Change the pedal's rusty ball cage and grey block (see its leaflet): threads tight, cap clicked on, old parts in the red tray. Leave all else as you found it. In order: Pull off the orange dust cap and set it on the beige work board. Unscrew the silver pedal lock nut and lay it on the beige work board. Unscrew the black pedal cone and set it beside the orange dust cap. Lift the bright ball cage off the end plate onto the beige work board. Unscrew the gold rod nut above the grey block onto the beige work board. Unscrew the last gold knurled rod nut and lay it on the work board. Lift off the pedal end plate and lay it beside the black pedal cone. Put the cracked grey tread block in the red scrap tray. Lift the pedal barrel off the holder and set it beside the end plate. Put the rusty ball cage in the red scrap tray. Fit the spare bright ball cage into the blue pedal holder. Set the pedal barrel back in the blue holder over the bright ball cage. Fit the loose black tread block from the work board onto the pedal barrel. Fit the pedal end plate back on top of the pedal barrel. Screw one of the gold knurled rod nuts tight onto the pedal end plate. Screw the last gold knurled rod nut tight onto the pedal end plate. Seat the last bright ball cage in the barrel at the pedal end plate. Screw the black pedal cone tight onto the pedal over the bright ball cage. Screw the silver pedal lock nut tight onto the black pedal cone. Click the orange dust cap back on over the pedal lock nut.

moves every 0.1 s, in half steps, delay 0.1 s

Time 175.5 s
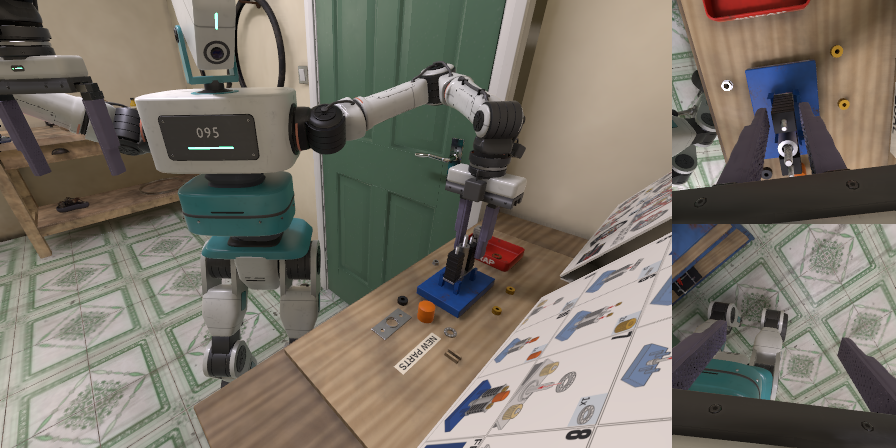C528 R387540375500600500400500504128e319495398 L567589387500600500566500425035e561514461

L500430500
L494436498500500500510
L471460482
L445484463
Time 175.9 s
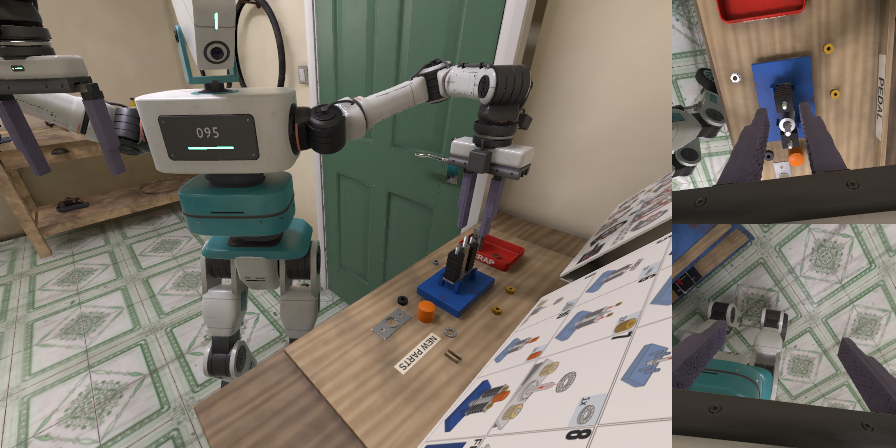C528 R387540375500600500400500504128e319495398 L564576385500600499566500425035e561513460

L425508449
L415526443
L415544443
L420558446
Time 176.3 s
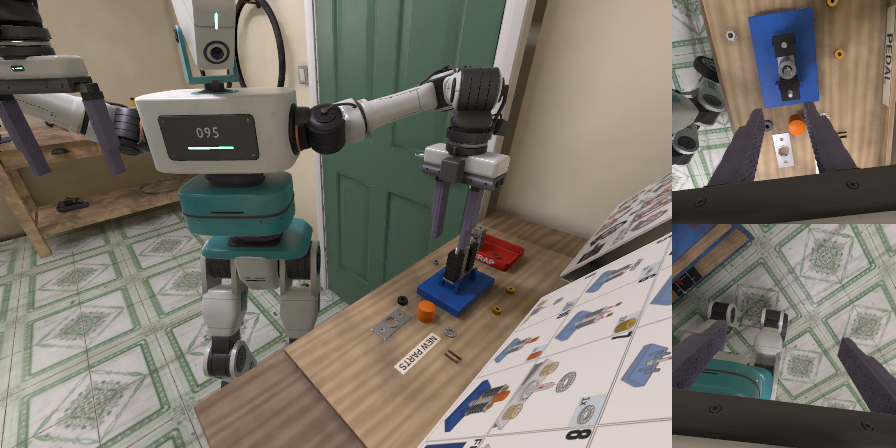C528 R387540375500600500400500504128e319495398 L547581374500600500566500425045e566519446

L424566448
L427570451
L430572453
L433574456
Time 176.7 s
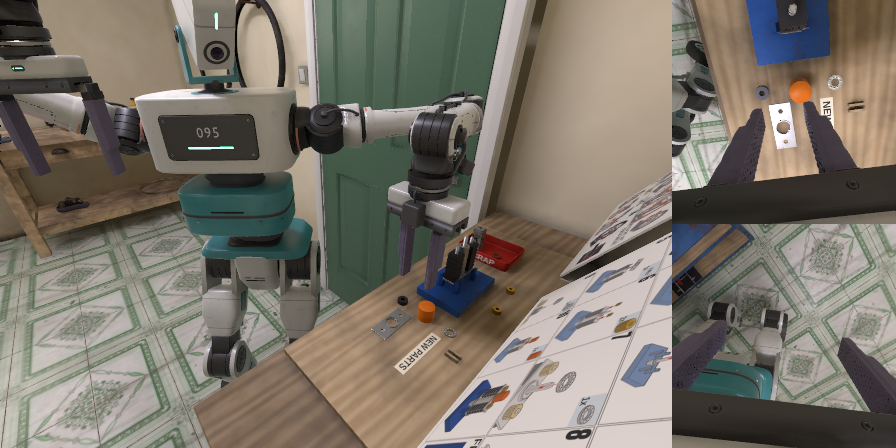C528 R387540375500600500400500504128e319495398 L531596363500600500566500425045e569533428

L450568467
L471558482
L488532493
L497510497
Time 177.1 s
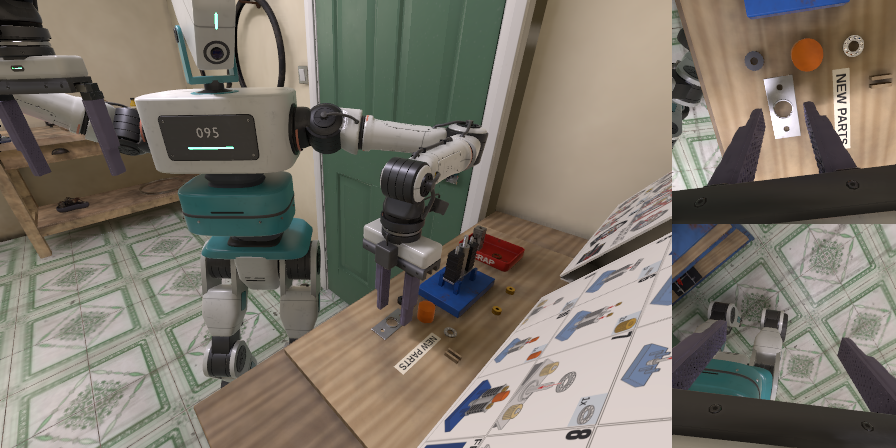C528 R387540375500600500400500504128e319495398 L523608358500600500566500425045e567543419

hold
hold
L500512500500498500500
L499524502
L502524501
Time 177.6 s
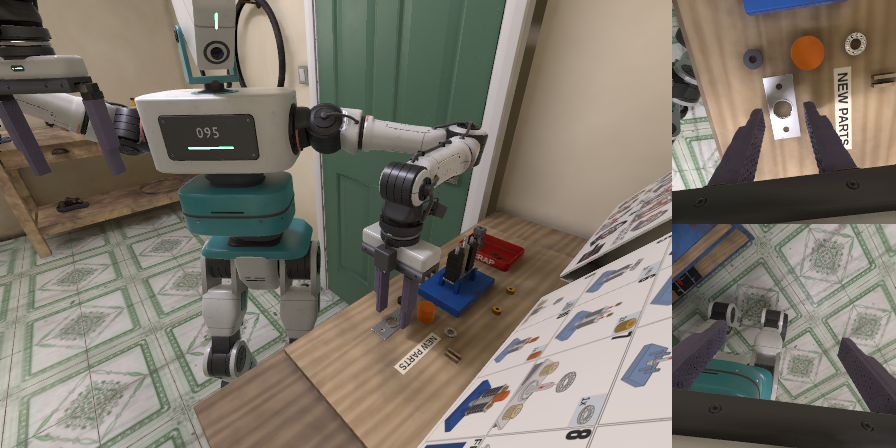C528 R387540375500600500400500504128e319495398 L523610358500600500567500426045e567543419

L502520501
hold
hold
L500500500
